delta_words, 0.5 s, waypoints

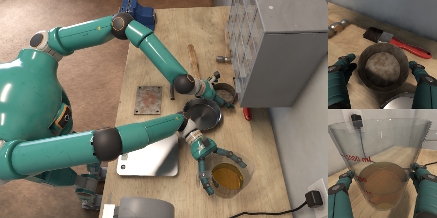R 143 780 250, 57 18 -80, -81 0 -58, 125, tips 0 -72 145, 12 70 147, -12 70 147. L 181 807 605, 67 68 30, 40 0 -91, 120, tips 0 69 146, 12 -68 146, -12 -68 146. Camera 1721, -6 83 56, 100 7 0

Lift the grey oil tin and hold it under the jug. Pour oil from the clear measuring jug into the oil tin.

R down 1 near 1 close 10t500506500i500495500m500495500 L right 1 down 1 close 19t500488500i500512500m500512500
